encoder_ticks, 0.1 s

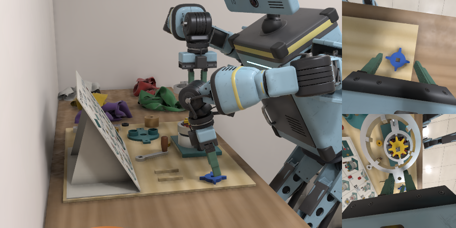R joints 142 1 -90 86 112 -92 1, 432 78 217, 0 0 -100, -100 9 0, 26. L joints 132 50 -112 99 104 -89 30, 476 303 51, -25 7 -97, 28 96 0, 86. Torso joints 370. Base. Camera 1023 1486 536, -33 -91 -25, -94 34 -1
3659,2056,1021,3024,3319,1004,2057,26,3554,2612,770,3179,3231,1030,2392,86,370,0,0,2048

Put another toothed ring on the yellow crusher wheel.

3647,2034,1008,3026,3310,1026,2108,0,3554,2612,769,3179,3230,1031,2392,86,370,0,0,2048
